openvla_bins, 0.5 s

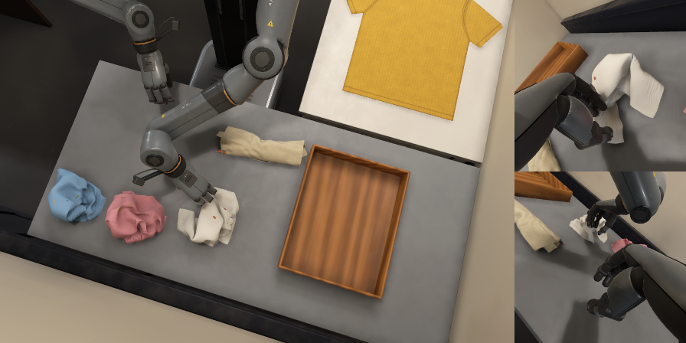R -263 -239 1132, 13 33 94, 5 94 -34, 32, tips 17 22 124, 26 71 125, 6 71 124, -15 71 121. L -179 63 1114, 0 20 98, -78 -61 12, 28, tips 17 -24 123, 26 -69 125, 6 -69 125, -15 -69 121. Base. Camera 1165, 0 -20 -98

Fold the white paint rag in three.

128 128 128 128 128 128 85 128 128 128 128 128 128 128 128 128 128 128 128 126 131 152 127 127 115 68 128 128 128 128 127 128 128 127 128 128 128 128 128 128 128
